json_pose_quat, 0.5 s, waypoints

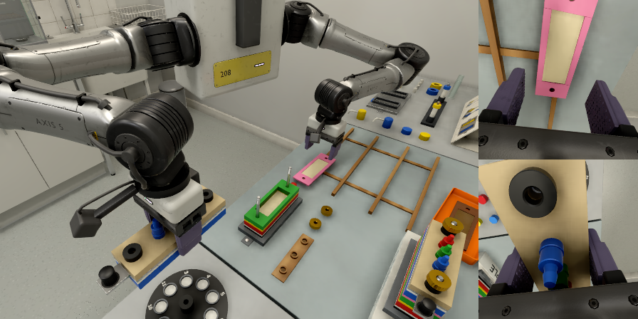R 464 -405 1079, 0 0 -100, -97 -26 0, 56. L 330 117 935, 0 0 -100, -98 -20 0, 70. Base. Camera 733 -476 1418, -64 46 -62, 58 81 0
{"right": {"position": [0.464, -0.405, 1.079], "rotation": [0.001, 0.793, -0.609, 0.001], "gripper": 0.056}, "left": {"position": [0.330, 0.117, 0.935], "rotation": [0.001, -0.775, 0.632, 0.001], "gripper": 0.070}, "base": [0.000, 0.000, 0.000]}

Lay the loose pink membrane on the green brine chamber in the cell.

{"right": {"position": [0.464, -0.405, 1.081], "gripper": 0.046}, "left": {"position": [0.332, 0.115, 0.876]}}
